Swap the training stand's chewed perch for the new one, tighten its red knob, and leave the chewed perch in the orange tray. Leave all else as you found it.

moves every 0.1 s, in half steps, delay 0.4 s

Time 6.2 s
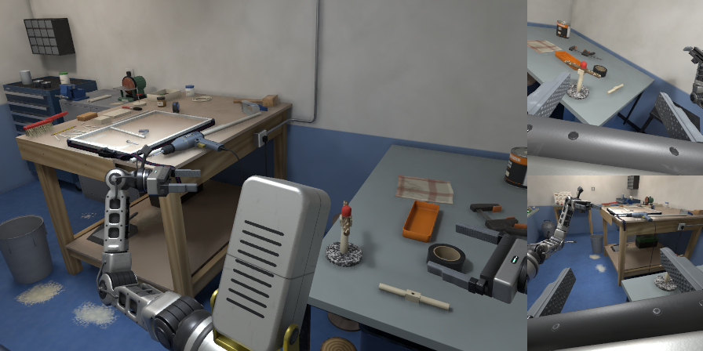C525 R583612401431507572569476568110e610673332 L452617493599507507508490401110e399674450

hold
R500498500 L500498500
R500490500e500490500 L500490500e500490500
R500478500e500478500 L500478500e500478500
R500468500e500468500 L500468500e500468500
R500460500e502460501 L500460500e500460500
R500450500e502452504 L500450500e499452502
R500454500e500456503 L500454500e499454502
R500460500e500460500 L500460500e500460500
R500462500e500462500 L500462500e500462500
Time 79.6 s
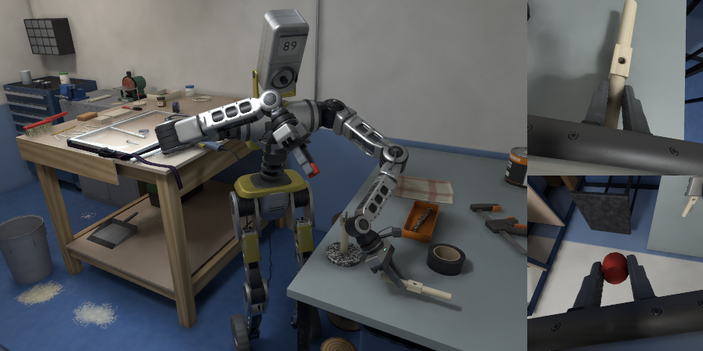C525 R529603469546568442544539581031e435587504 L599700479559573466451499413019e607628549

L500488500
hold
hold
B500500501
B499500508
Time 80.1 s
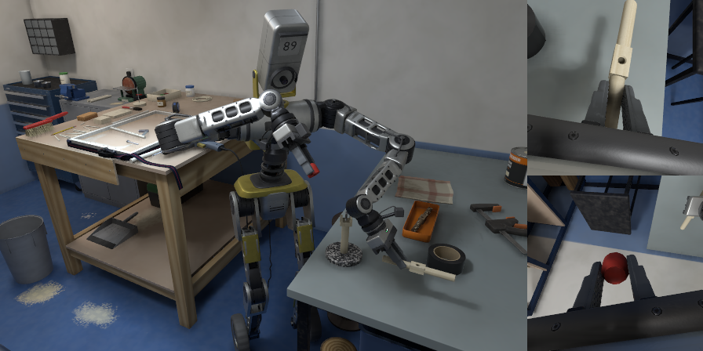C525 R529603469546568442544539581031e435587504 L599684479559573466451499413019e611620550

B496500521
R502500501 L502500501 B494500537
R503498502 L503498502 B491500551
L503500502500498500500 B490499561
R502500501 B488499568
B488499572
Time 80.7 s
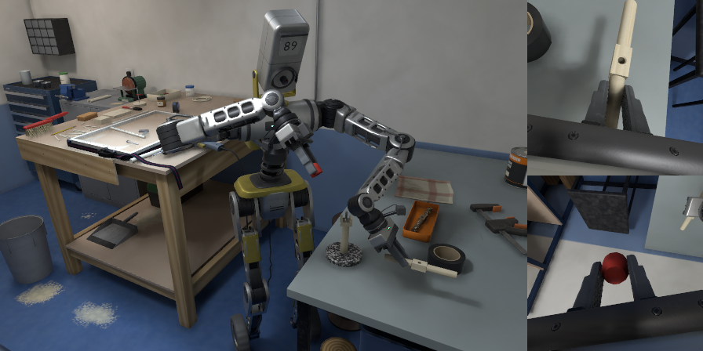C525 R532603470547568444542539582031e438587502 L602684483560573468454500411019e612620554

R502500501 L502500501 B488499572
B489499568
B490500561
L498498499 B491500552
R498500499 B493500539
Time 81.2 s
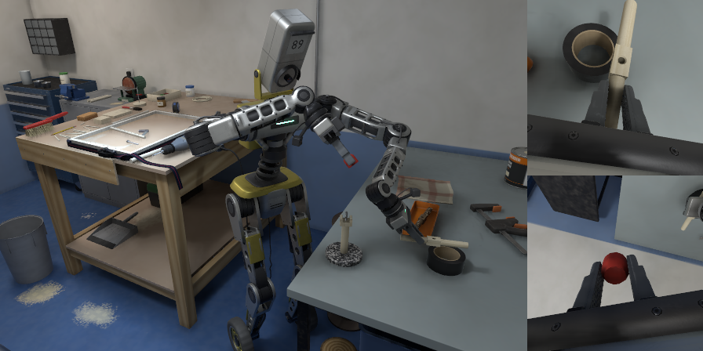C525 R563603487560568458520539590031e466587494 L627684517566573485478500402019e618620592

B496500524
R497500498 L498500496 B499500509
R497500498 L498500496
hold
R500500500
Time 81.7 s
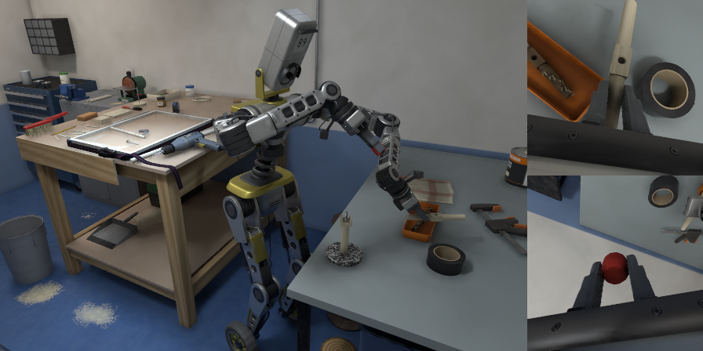C525 R582603505567568470502539592031e483587492 L639684547568573498498500400019e617620616

L500500500
hold
hold
L498500499
L492500497502506501500
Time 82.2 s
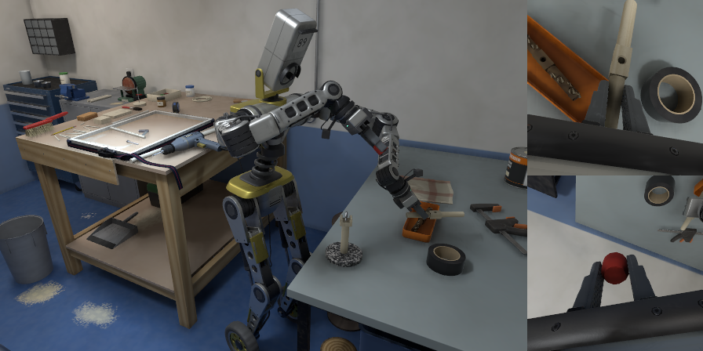C525 R582603505567568470501539592031e483587492 L640684548568573499498500400019e617620615

L486498492502512504500
L475496486504520508500
L465496481504526511500
L459496479506532512500
L456494479506534512500
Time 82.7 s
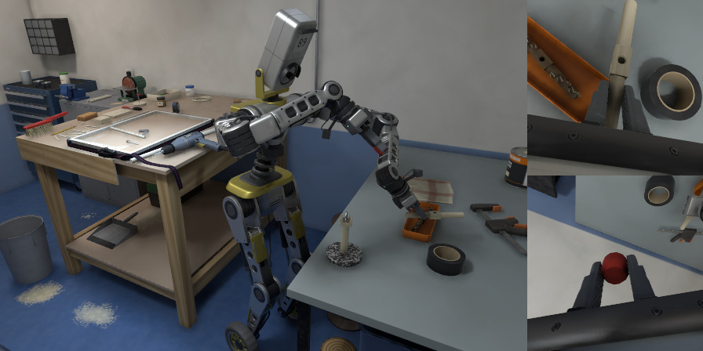C525 R582603505567568471501539592031e483587492 L638684547567574496494500400019e617620615

L455494481504536511500
L455492481504536511500
L455490483503536510500
L455488486502538507500
L456488489502538507500
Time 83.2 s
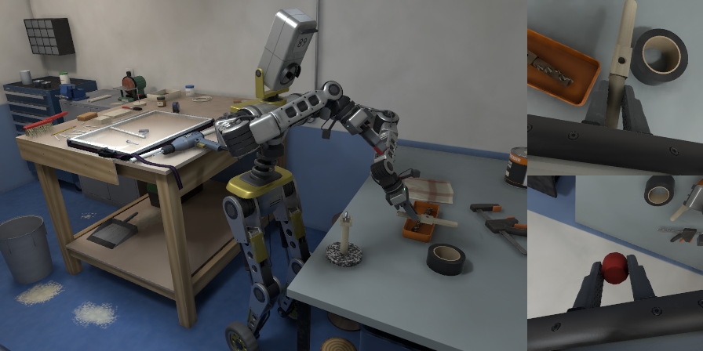C525 R582603505567568471501539592031e483587492 L628683542557581484469503405019e618618617

L454486491501536506500e506482509
L454484491498536506500
L453482492498538506500
L454482495499538504500
L454480498498538503500
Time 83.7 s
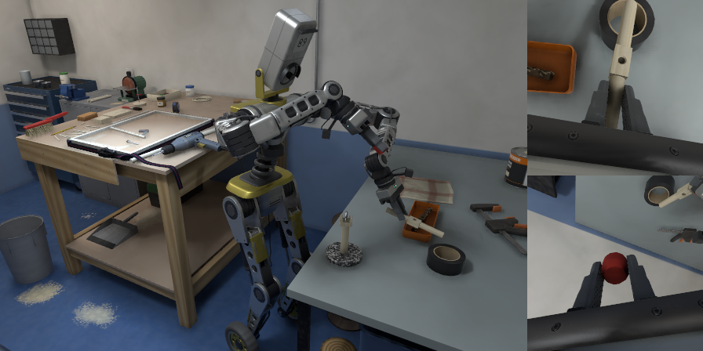C525 R582603505567568471501539592031e483587492 L616680538543585469438502422019e619616620

L453478499496538502500
L453478502494536501500
L455476503493536502500
L454474505492536501500
L452472507491538498500e506484525
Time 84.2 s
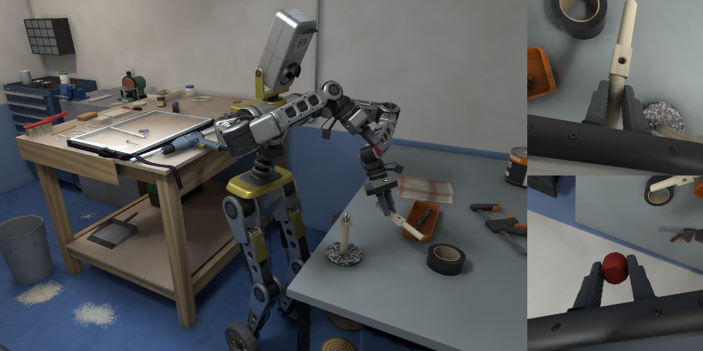C525 R582603505567568471501539592031e483587492 L604675537526586455415498448019e621612624

L453470509491536498500e504482521
L454470511490536500500e505482526
L455470513488536499500
L456470515487534498500
L458470513487530498500
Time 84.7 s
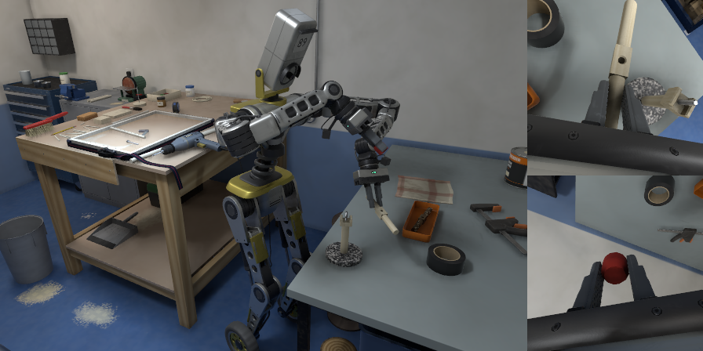C525 R582603505567568471501539592031e483587492 L591668538508582443402496480019e622609630

L467476510491524498500
L478484509494516498500
hold
L497498500
hold
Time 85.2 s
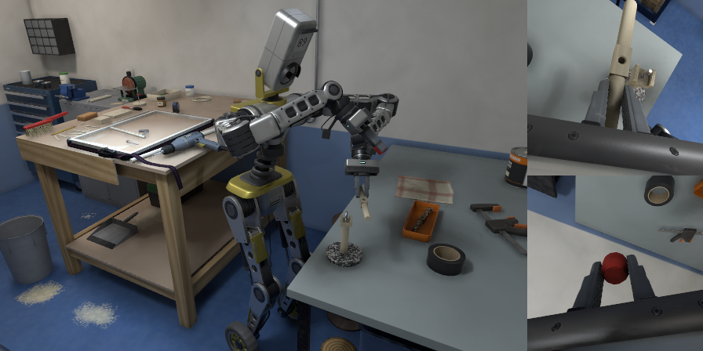C525 R582603505567568471501539592031e483587492 L579660541491575435401498511019e623606637

L500500500500500500500
L500500500
L494502498
L484504495
L473506492
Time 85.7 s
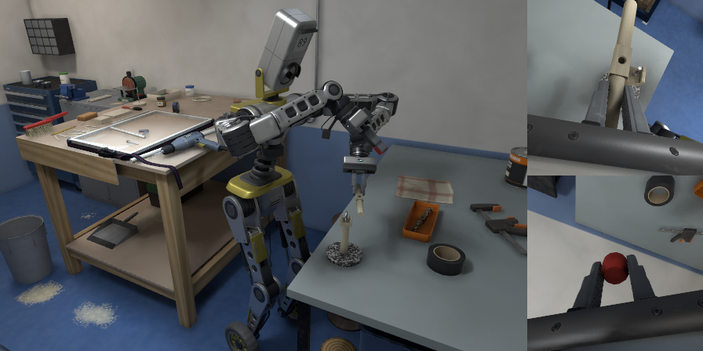C525 R582603505567568470501539592031e483587492 L577658542488574434401499516019e623605638

L464508491
L463510489
L466512489e495506464
L478516493e495506474
L488518496e497514488
L496518499
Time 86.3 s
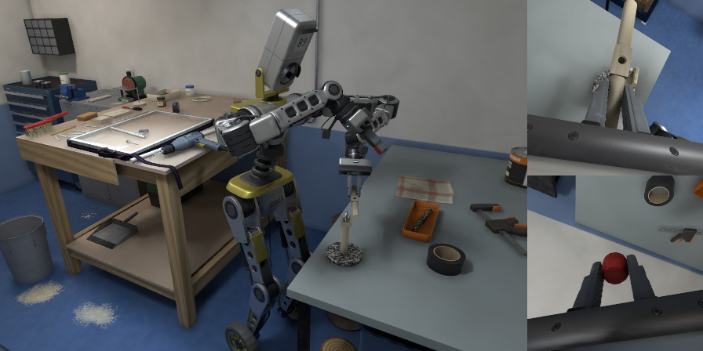C525 R582603505567568470501539592031e483587492 L572660541488574434401499516019e622608633

L500516500
L500516500
L500514500
L500510500
L500506500
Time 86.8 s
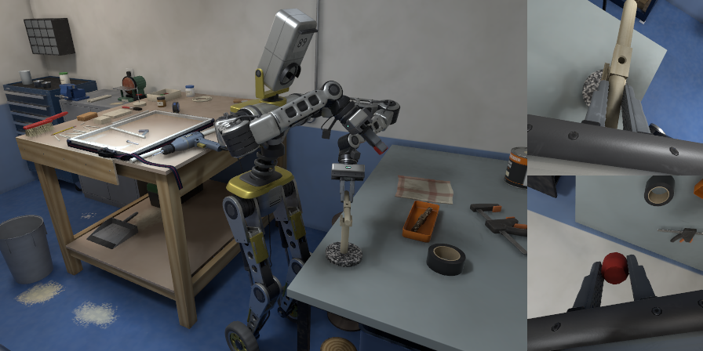C525 R582603505567568471501539592031e483587492 L567664539488574434401499516019e621611627

hold
hold
hold
L500502500
L500508500
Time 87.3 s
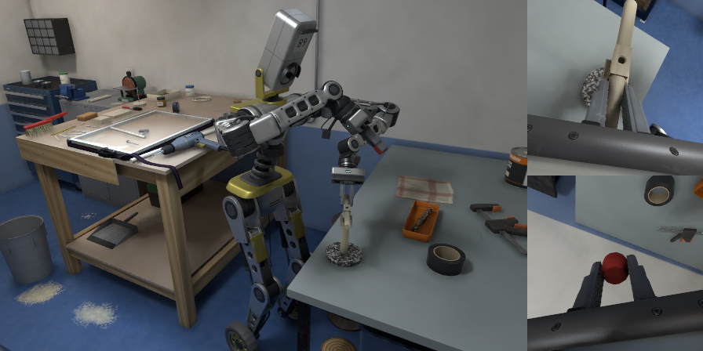C525 R582603505567568471501539592031e483587492 L567667539488574434401499516019e621613628

L500514500
L500518500
L500518500
L500518500
L500516500
L500510500
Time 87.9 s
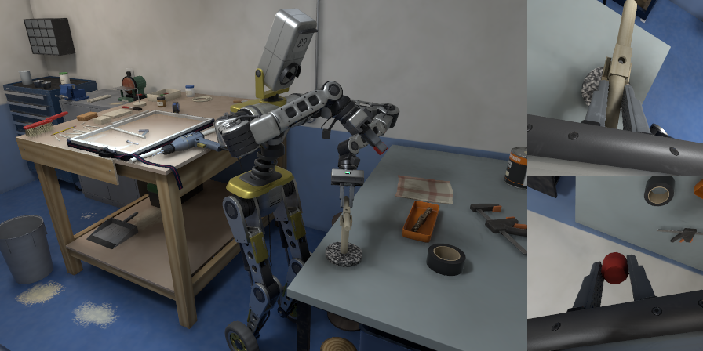C525 R582603505567568471501539592031e483587492 L567669539488574434401499516019e621614628

L499506502
L499506502
hold
hold
hold
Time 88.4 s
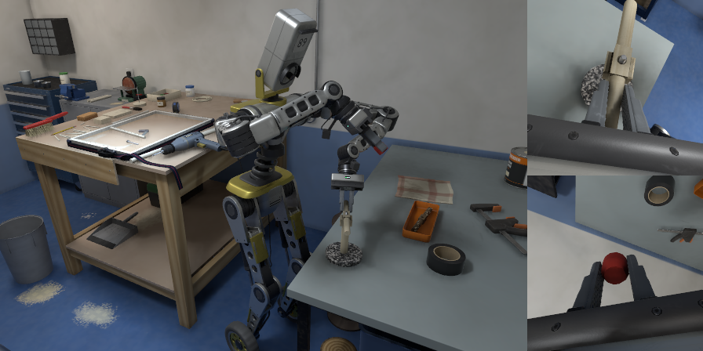C525 R582603505567568470501539592031e483587492 L567673539488574434401499516019e621617628

L500500500503500500536
hold
L501500498
hold
L500500500
hold
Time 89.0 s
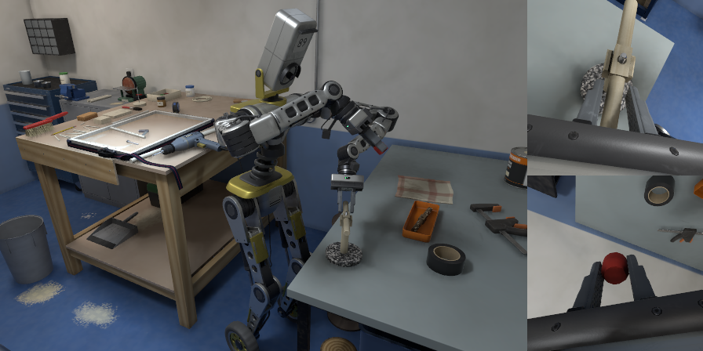C525 R582603505567568470501539592031e483587492 L567674539488574434401498516045e620618628

hold
L500496503
R498506503500500503500 L501488506
R494516508502500507500 L503474512e506478512
R491534516506500515500 L503464520497502500500e509468522
R485554524509500522500 L505456526e509470532
R480568533512500527500 L507468533496506502500e507482548
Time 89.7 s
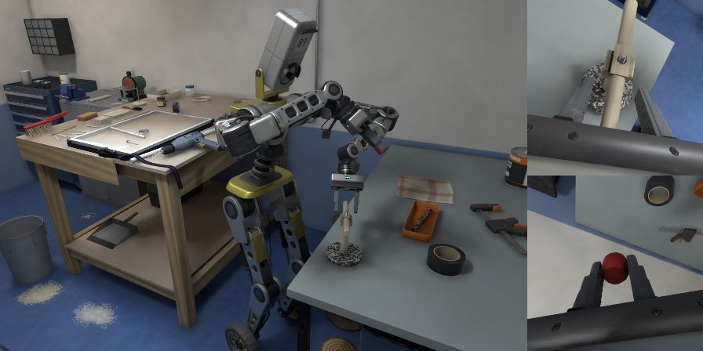C525 R582603505567568471501539592031e483587492 L567673539488575434401498516055e620617628

R476572535514500531500 L514492541492510504500e504496571
R476576535514500531500 L519524545485516506500e499510590
R476576535514500531500 L520548543480524510500
R475574536514500531500 L520562533477528510500
R475572536514500531500 L515562519476526512500
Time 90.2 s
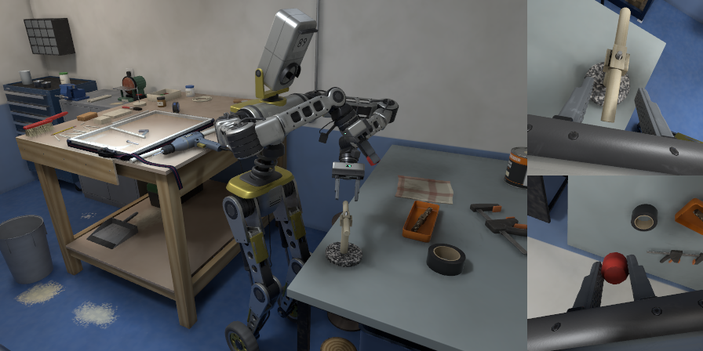C525 R578616511554581476495531595031e486589493 L568665546485572433402498519055e622611635

R476572535514500531500 L512558501476526512500
R476572535514500531500 L511554483473526512500
R476572535514500531500 L509546464473524509500
R477568533513500530500 L505542454473522509500
R479554527509500524500 L501532453478518509500
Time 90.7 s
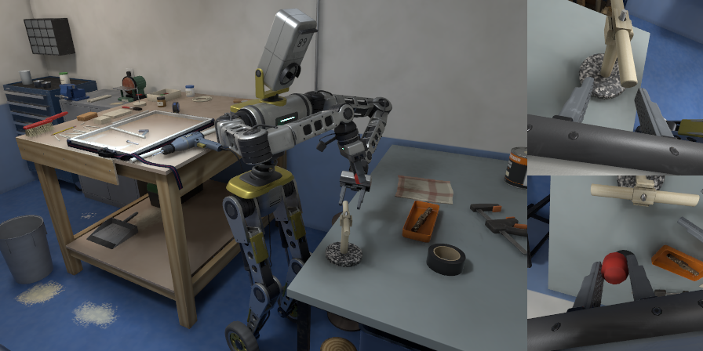C525 R572636521528595488488516598031e493594494 L573678555464556426409495540055e621614654

R484538521507500518500 L499520462485514506500
R490522513506500509500 L498510476490508503500
hold
L500500497
hold
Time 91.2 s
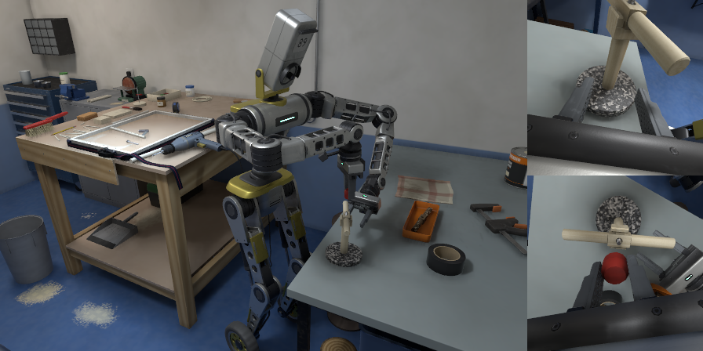C525 R566653529503600498486502599031e500601496 L575690545445535424419499559055e621618636

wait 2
L495502494500500500511
L488506483
L479512471502500501500
L472516464
L469516459
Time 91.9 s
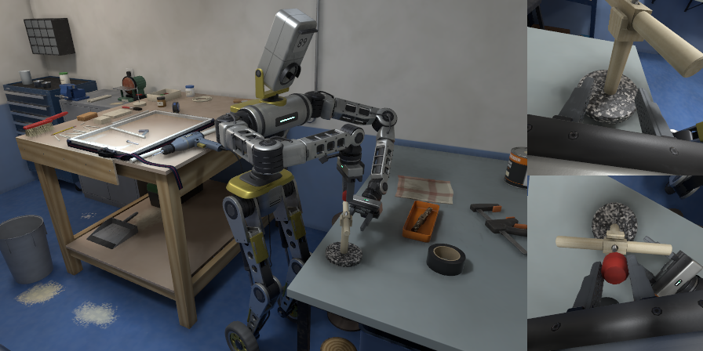C525 R565655530500600500486500599031e501602497 L575690542443533425420500560055e620620632

L472516461
L474514465
L476514472
L483510477
L489506484
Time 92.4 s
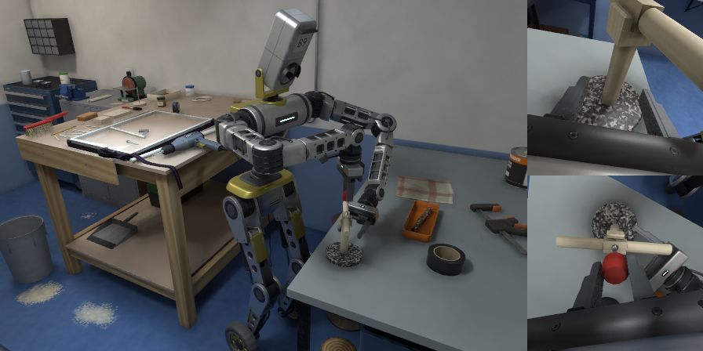C525 R565655530500600500486500599031e501602497 L569694535443533425421500561066e618625625

L495502494
L498502499
hold
hold
L500500500499500502460
